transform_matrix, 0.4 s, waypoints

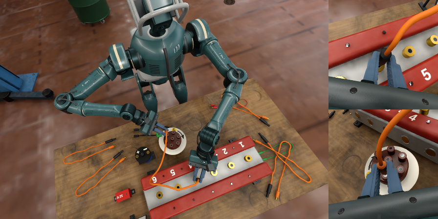R 430 -124 970, 52 61 -59, 76 -64 0, 14. L 679 -63 974, 59 -41 -70, -57 -82 0, 15. Base. Camera 662 -157 1711, -43 9 -90, 34 94 -7
right matrix: 0.380 0.765 0.520 0.430 0.457 -0.644 0.613 -0.124 0.804 0.005 -0.594 0.970; gripper: 0.014
left matrix: 0.570 -0.575 0.587 0.679 -0.405 -0.818 -0.408 -0.063 0.715 -0.004 -0.699 0.974; gripper: 0.015
base: 0.000 0.000 0.000

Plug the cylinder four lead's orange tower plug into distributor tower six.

right matrix: 0.379 0.765 0.521 0.430 0.458 -0.644 0.613 -0.124 0.804 0.006 -0.594 0.968; gripper: 0.000
left matrix: 0.572 -0.573 0.587 0.679 -0.403 -0.820 -0.408 -0.062 0.715 -0.003 -0.699 0.971; gripper: 0.000
